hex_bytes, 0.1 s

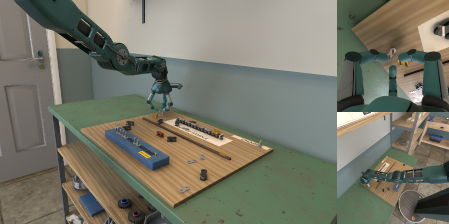R -24 329 1085, 0 100 0, -30 0 -95, 28, tips 0 -22 136, 20 11 136, -19 11 136. Base. Camera 368, 1 30 96, 100 -3 0

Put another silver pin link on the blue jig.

7F87FD8528057F47F5CFF800800800800800800800800800800800800
